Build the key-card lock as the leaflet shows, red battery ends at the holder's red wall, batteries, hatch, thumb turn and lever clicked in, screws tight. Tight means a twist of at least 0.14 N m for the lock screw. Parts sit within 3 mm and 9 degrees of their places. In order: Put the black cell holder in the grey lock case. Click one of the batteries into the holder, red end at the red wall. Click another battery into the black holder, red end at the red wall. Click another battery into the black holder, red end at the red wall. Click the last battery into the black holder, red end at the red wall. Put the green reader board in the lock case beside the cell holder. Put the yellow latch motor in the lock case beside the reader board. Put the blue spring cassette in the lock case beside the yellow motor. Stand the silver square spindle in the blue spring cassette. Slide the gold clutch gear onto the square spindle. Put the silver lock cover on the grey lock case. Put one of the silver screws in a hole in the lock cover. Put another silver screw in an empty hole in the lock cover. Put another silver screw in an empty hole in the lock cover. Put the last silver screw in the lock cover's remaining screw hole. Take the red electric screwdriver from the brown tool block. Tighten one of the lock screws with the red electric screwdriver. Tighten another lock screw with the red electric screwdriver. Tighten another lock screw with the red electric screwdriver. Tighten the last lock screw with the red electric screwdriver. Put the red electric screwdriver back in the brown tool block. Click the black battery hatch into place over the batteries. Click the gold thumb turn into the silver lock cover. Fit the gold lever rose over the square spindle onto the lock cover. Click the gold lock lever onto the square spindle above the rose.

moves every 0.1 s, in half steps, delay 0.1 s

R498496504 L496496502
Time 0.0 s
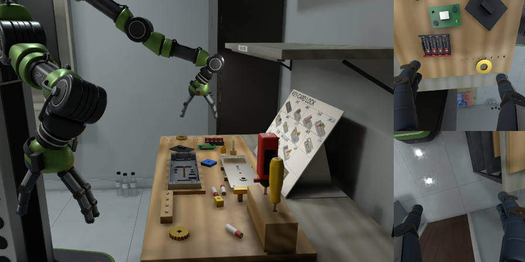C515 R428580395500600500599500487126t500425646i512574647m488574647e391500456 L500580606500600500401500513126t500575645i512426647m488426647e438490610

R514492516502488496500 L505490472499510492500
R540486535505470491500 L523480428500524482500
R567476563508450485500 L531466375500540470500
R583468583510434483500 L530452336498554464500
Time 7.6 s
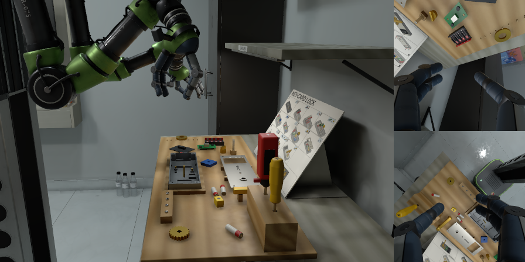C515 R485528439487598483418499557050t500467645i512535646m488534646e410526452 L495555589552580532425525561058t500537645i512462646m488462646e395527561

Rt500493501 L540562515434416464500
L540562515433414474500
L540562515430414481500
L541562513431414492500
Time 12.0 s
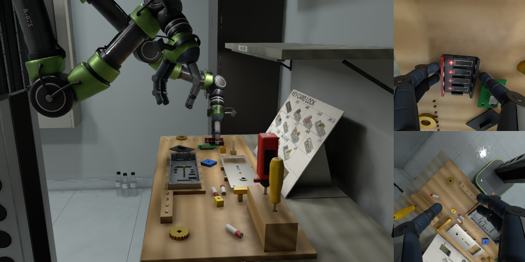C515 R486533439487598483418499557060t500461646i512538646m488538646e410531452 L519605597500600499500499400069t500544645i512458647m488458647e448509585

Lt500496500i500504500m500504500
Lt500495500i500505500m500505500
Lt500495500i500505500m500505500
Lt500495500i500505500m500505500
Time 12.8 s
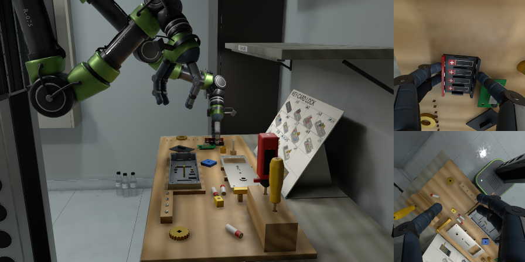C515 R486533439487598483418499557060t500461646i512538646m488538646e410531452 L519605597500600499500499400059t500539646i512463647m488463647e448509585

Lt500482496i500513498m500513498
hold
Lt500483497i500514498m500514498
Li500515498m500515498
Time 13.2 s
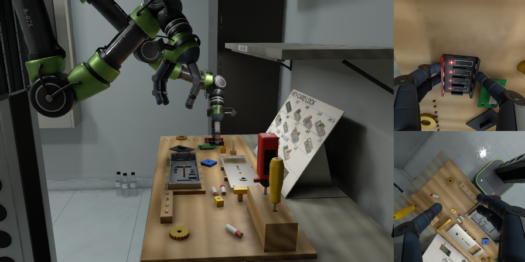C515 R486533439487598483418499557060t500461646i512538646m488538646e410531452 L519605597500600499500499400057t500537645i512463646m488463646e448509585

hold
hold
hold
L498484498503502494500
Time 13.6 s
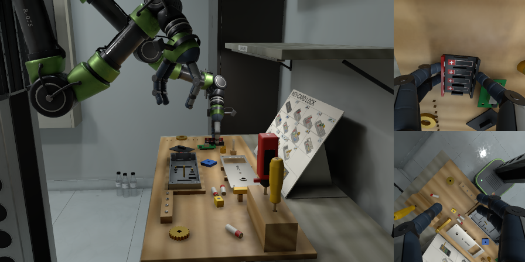C515 R486533439487598483418499557060t500461646i512538646m488538646e410531452 L519605597500600499500499400057t500537645i512463647m488463647e448509585

L497468496504506486500
L490442487506524481500
L479422473509542477500
L467420454516568472500
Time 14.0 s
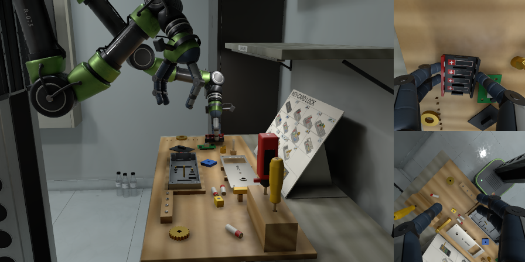C515 R486533439487598483418499557060t500461646i512538646m488538646e410531452 L519599596508600502492502400057t500537645i512463647m488463647e441515582

L457434438522586466500
L453456426528598465500
L449470421532602468500
L450482417536602472500
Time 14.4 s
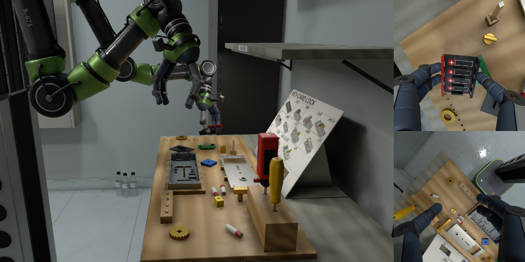C515 R486533439487598483418499557060t500461646i512538646m488538646e410531452 L513588586529595506447521418056t500537645i512463647m488463647e425525573

L448488417537602478500
L448494415538602483500
L448496415540602489500
L448498413541604493500
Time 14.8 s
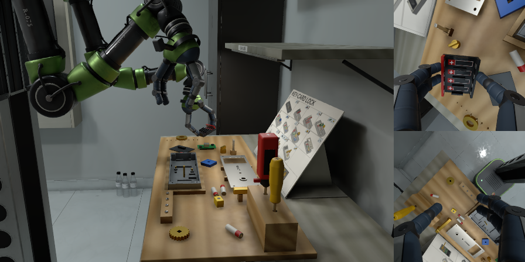C515 R486533439487598483418499557060t500461646i512538646m488538646e411531452 L505586571545589504416544469056t500537645i512463647m488463647e410530564

L450498413542604499500
L450500415542604503500
L450500415541604509500
L452504418539604513500
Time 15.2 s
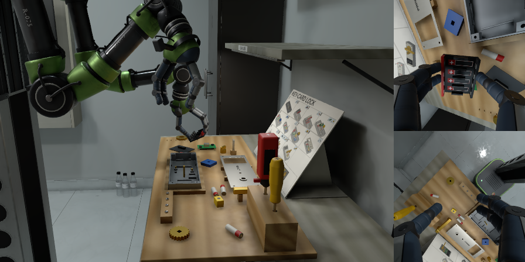C515 R486533439487598483418499557060t500461646i512538646m488538646e411531453 L496586556546589498417544535056t500537645i512463647m488463647e400532561

L454504418536602517500
L453512420536602522500
L455518422533602528500
L462532429529594540500
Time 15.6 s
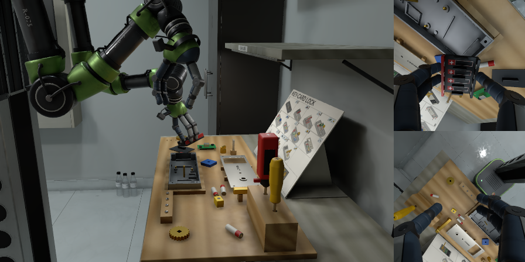C515 R486533439487598483418499557060t500461646i512538646m488538646e411531453 L488587542533594494452522585056t500537645i512463647m488463647e397532560

L471544442524582547500
L483558462519554543500
L492562481512530532500
L497546494506512517500
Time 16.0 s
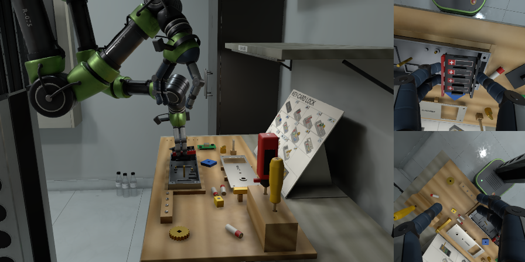C515 R486533439487598483418499557060t500461646i512538646m488538646e411531453 L483596532505600499491502600056t500537645i512463647m488463647e404531555

L498524500501504508500
hold
hold
hold
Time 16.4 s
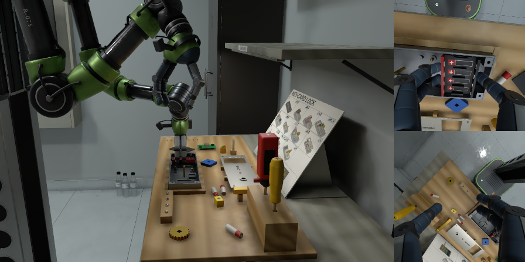C515 R486533439487598483418499557060t500461646i512538646m488538646e411531453 L483600532500600500494500600056t500537645i512463647m488463647e408530553

hold
L500500502500500498500
L500502502
L498504502
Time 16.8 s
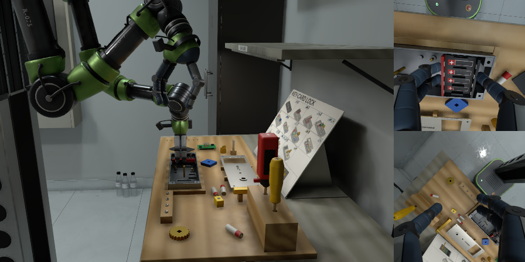C515 R486533439487598483418499557060t500461646i512538646m488538646e411531453 L483601532500600500494500600056t500537645i512463647m488463647e408530553

L498508502500500498500
L498510502
L498512502
L498510500
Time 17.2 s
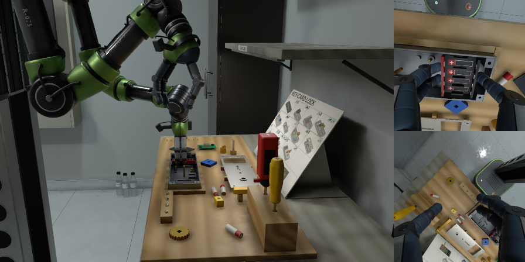C515 R486533439487598483418499557060t500461646i512538646m488538646e411531452 L483602532501600500494500600056t500537645i512463647m488463647e408530553

L498510500
hold
hold
hold
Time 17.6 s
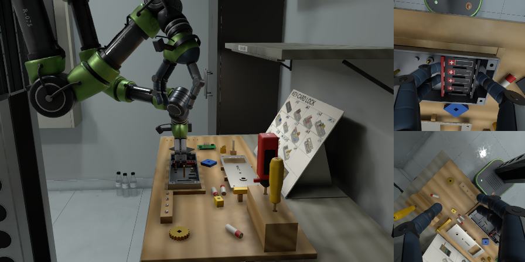C515 R486533439487598483418499557060t500461646i512538646m488538646e411531452 L483604532501600500494500600056t500537645i512463647m488463647e408530553

hold
hold
L498500502
L498502502
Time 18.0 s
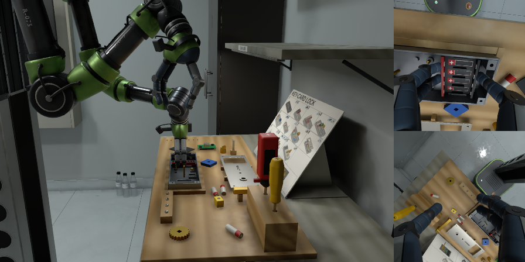C515 R486533439487598483418499557060t500461646i512538646m488538646e411531452 L483604532501600500494500600056t500537645i512463647m488463647e408530553

hold
hold
Lt500487498i500511498m500511498
L498500500t500496500i500504500m500504500
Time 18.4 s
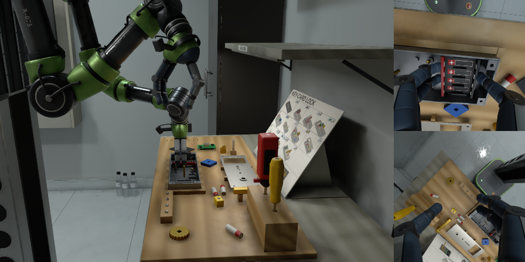C515 R486533439487598483418499557060t500461646i512538646m488538646e411531452 L483604532501600500494500600056t500537645i512463647m488463647e408530553

L498496500t500501500i500499500m500499500
L498492500t500502500i500498500m500498500
L498484500t500503500i500497500m500497500
L498476500
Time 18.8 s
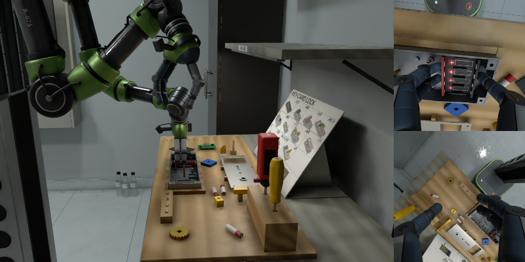C515 R486533439487598483418499557060t500461646i512538646m488538646e411531453 L483603532501600500494500600061t500539645i512461647m488461647e408530553

L498468500
L498468502
L498476502
hold
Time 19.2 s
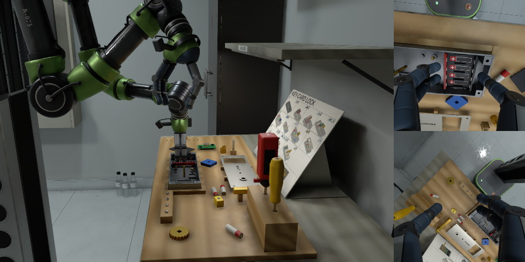C515 R486533439487598483418499557060t500461646i512538646m488538646e411531453 L483598532501600500494500600064t500541645i512460647m488460647e407531553

L498496500
hold
hold
hold
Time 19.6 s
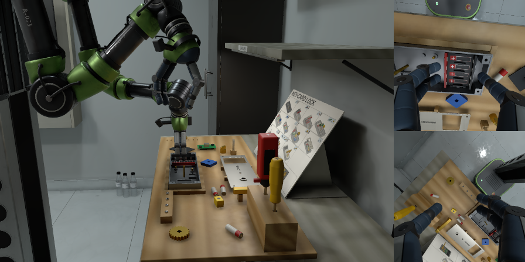C515 R486533439487598483418499557060t500461646i512538646m488538646e411531453 L483598532501600500494500600064t500541645i512460647m488460647e407531553

hold
R496490500e502492500 L498490502e502492500
R496478500e502480500 L498480502e502480500
R498472502e502474500 L498472502e502472500
